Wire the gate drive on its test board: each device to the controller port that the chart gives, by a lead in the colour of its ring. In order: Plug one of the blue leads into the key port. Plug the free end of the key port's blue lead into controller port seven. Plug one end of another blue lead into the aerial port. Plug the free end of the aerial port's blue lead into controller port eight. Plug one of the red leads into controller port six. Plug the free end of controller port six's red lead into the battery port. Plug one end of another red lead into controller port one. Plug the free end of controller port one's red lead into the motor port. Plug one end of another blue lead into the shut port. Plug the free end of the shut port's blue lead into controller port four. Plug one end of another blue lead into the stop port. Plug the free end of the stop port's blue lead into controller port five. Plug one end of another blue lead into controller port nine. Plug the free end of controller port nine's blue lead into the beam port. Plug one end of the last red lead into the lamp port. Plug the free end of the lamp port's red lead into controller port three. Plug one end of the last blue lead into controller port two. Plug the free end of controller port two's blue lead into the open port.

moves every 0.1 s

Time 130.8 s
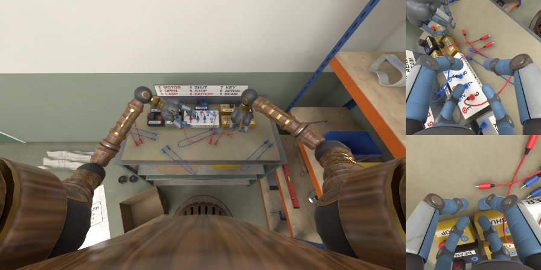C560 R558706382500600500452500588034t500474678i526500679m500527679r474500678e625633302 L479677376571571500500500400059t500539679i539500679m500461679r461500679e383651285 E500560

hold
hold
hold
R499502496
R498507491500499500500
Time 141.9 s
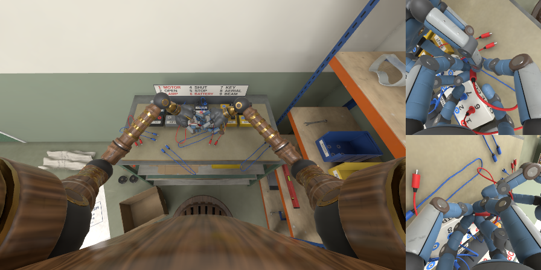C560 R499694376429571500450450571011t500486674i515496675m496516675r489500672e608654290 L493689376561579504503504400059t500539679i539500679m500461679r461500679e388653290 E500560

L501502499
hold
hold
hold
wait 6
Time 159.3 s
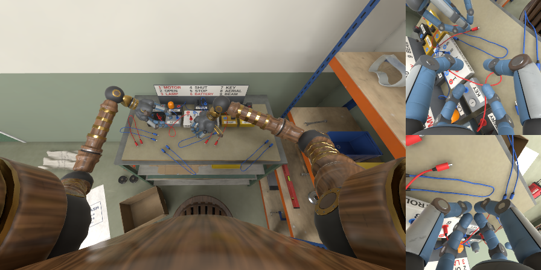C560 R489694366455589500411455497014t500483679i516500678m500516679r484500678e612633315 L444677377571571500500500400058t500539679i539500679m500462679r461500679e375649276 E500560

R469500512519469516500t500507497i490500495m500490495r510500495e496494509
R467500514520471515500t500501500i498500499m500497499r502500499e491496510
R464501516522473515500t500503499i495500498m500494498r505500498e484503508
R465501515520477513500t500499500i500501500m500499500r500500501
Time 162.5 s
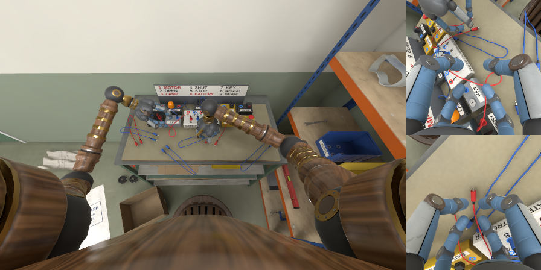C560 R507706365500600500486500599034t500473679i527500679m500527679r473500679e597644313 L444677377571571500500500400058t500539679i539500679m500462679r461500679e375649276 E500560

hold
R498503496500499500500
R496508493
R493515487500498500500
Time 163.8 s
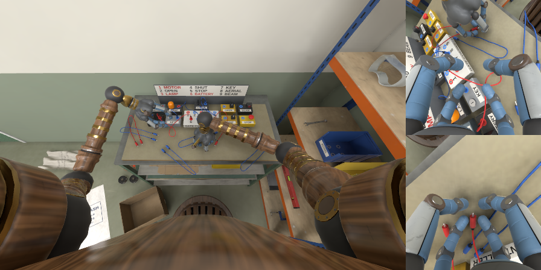C560 R502721359500600500481500598033t500474679i527500679m500526679r473500679e594648309 L444677377571571500500500400058t500539679i539500679m500462679r461500679e375649277 E500560

Rt500505500i495500500m500494500r505500500
R501500499t500510500i489500500m500489500r511500500
Rt500503499i496500498m500496498r504500498
Rt500507497i490500495m500490495r510500495
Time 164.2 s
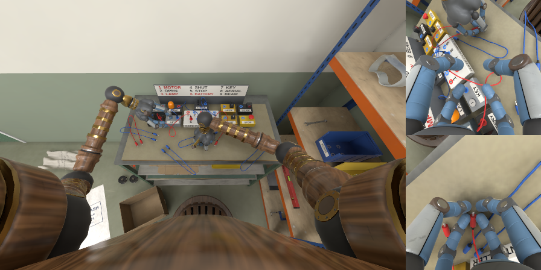C560 R502721359500600501481499598020t500480678i520500678m501520678r479499678e594648309 L444677377571571500500500400058t500539679i539500679m500462679r461500679e375649276 E500560

Rt500508495i488500493m500487492r514501492
hold
hold
Rt500501499
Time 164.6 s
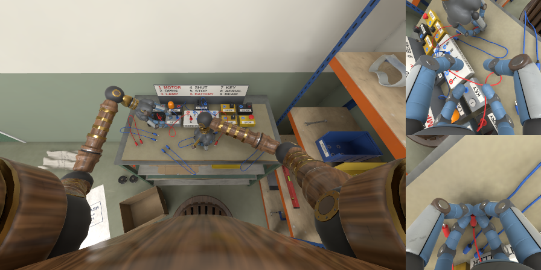C560 R502722358500600501481499598008t500488674i511499673m504515676r484496676e594648309 L444677377571571500500500400058t500539679i539500679m500462679r461500679e375649276 E500560

R501498499
R501495499
R501489499500498501500
R501473500500489505500
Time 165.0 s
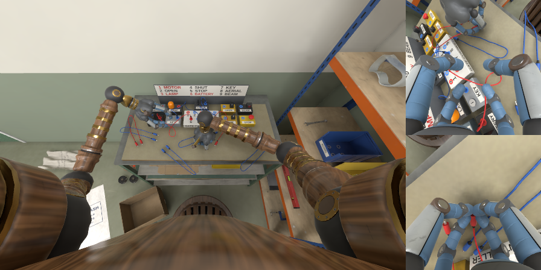C560 R502718358499600500478499598009t500487674i511499673m504515676r484496676e595648309 L444677377571571500500500400058t500539679i539500679m500462679r461500679e375649276 E500560

R500459500501477509500
R497457502503467512500e525477513
R492463504505461513500e524475514
R487471507507459514500e519478512
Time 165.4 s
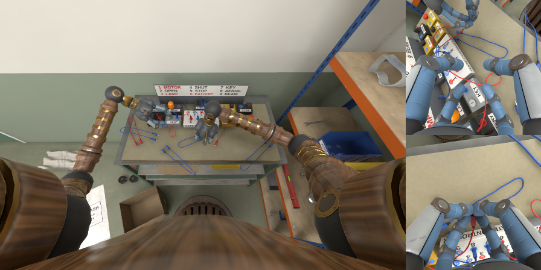C560 R498701360481598501434486574009t500487674i511499673m504515676r484496676e604640313 L444677377571571500500500400058t500539679i539500679m500462679r461500679e375649276 E500560

R482478509509459515500e515482510
R479484510512460516500e511486507
R478489511514461516500
R477494512516462515500
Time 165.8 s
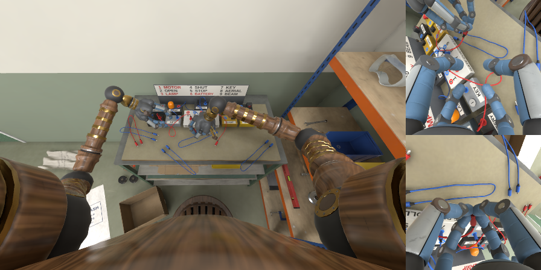C560 R488695365459591501411460520009t500487674i511499673m504515676r484496676e610633317 L444677377571571500500500400058t500539679i539500679m500462679r461500679e375649276 E500560

R477498512518464515500e502490508
R476499512519467515500e501489509
R476499512520469514500
R475501512521471513500
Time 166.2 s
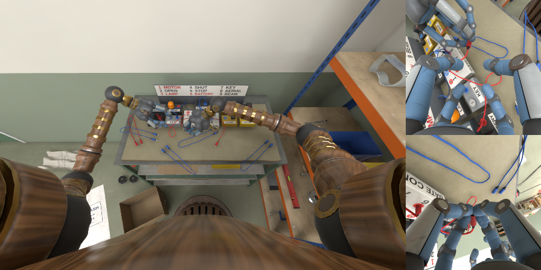C560 R476694371441581500425445463008t500487674i511499673m504515676r484496676e610629320 L444677377570571500500500400058t500539679i539500679m500462679r461500679e375649276 E500560

R473501513522473513500
R474500513520478512500
R479501510515485508500
R487501506509492505500
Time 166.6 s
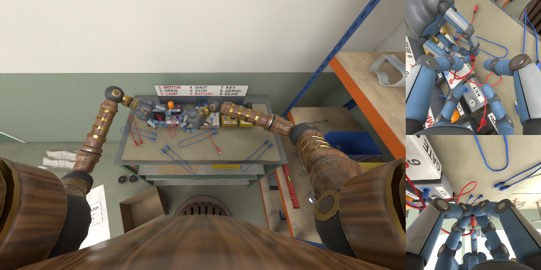C560 R466694376430572500448450431008t500487674i511499673m504515676r484496676e604631322 L444677376570571500500500400058t500539679i539500679m500462679r461500679e375649276 E500560

R495500502
hold
R501499499
hold
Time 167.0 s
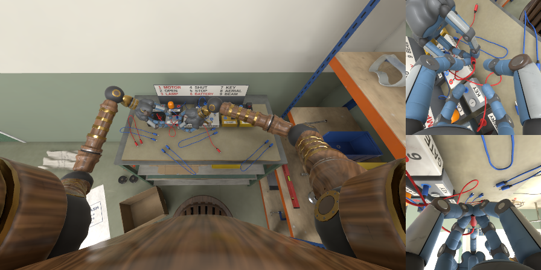C560 R465694376429571501449450430008t500487674i511499673m504515676r484496676e603632322 L444677376571571500500500400058t500539679i539500679m500462679r461500679e375649276 E500560

hold
L504504499500500499500
L509509499499501499500
L517517499498502497500
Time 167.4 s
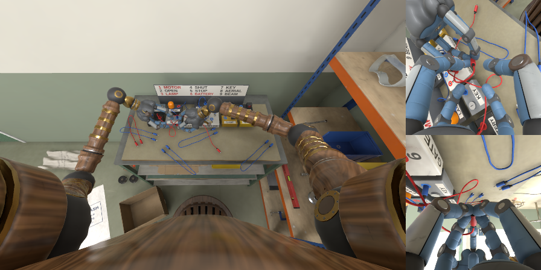C560 R465694376429571501449450430008t500487674i511499673m504515676r484496676e603632322 L447680377572570498499499400058t500539679i539500679m500462679r461500679e376650277 E500560

L523523500498502495500
L525525499498501496500
L523521498499501498500e511505505
L517513498m501499500
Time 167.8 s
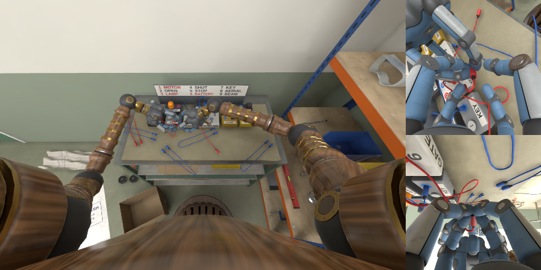C560 R465694376429571501449450430008t500487674i511499673m504515676r484496676e603632321 L457690376575566495496497400057t500539679i539500679m500462679r461500679e382654278 E500560

L508506498
L503502498
hold
L501499499
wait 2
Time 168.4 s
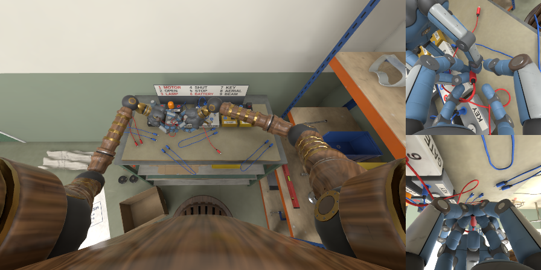C560 R465694376429571501449450430008t500487674i511499673m504515676r484496676e603632322 L458691376575566495496497400058t500539679i539500679m500461679r461500679e383654278 E500560

hold
hold
L500498498
hold
L501499499
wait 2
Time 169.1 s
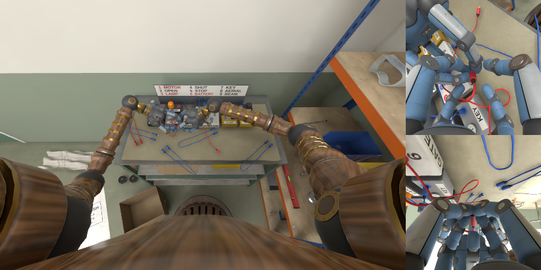C560 R465694376429571501449450430008t500487674i511499673m504515676r484496676e603632322 L458691376575566495496497400058t500539679i539500679m500461679r461500679e383654278 E500560

hold
Li489500501r511500501
hold
Li489500501r511500501
Li489500500r511500500
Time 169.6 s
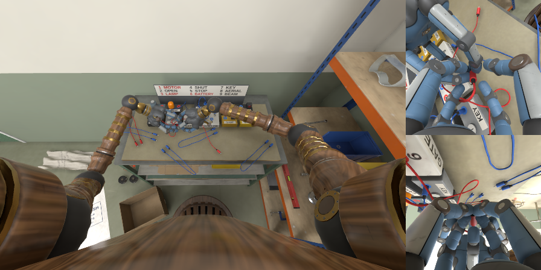C560 R465694376429571501449450430008t500487674i511499673m504515676r484496676e603632322 L458691376575566495496497400058t500539679i528500680m500461679r472500680e383654278 E500560

Li489500500r511500500
Li489500500r511500500
Li489500499r511500498
hold
